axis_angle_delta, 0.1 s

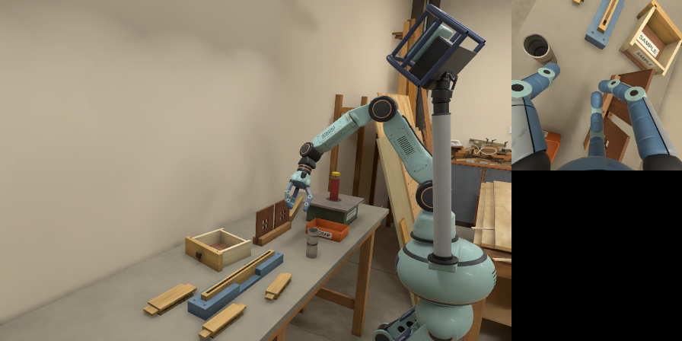R 472 196 181, 2 58 -82, 100 -2 0, 42, tips 0 -64 146, 10 6 147, -10 6 147. Base. Camera -150 1426 617, 54 -82 -21, -83 -55 3

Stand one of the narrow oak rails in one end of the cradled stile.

position: 0.0 0.0 0.0; gripper: 4.3; thumb: 0.0 0.0 0.0; index: 0.0 0.0 0.0; middle: 0.0 0.0 0.0
base: -0.5 1.7 0.0
